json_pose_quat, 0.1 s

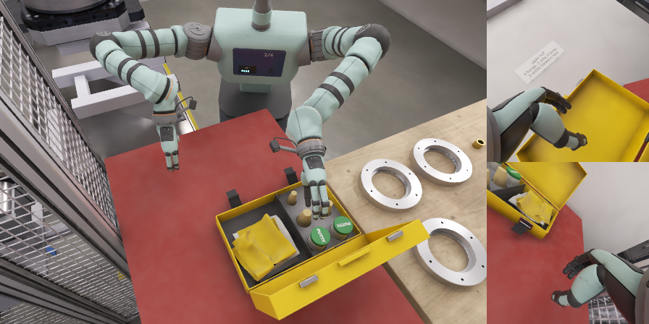R 555 -232 123, 0 0 -100, 99 14 0, 34, tips 13 16 104, 18 62 105, 4 63 105. L 745 122 235, 63 10 -77, -76 -12 -64, 50, tips 13 -8 105, 17 -70 105, 4 -71 105. Base. Camera 1039 -32 792, -59 0 -81, -5 100 3
{"right": {"position": [0.555, -0.232, 0.123], "rotation": [0.000, 0.656, 0.754, 0.001], "gripper": 0.034, "thumb": [0.013, 0.016, 0.104], "index": [0.018, 0.062, 0.105], "middle": [0.004, 0.063, 0.105]}, "left": {"position": [0.745, 0.122, 0.235], "rotation": [0.256, -0.714, 0.614, -0.220], "gripper": 0.050, "thumb": [0.013, -0.008, 0.105], "index": [0.017, -0.070, 0.105], "middle": [0.004, -0.071, 0.105]}, "base": [0.000, 0.000, 0.000]}

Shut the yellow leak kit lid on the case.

{"right": {"position": [0.556, -0.232, 0.123], "thumb": [0.013, 0.015, 0.104]}, "left": {"position": [0.778, 0.150, 0.253], "rotation": [0.289, -0.692, 0.609, -0.257], "gripper": 0.051}}
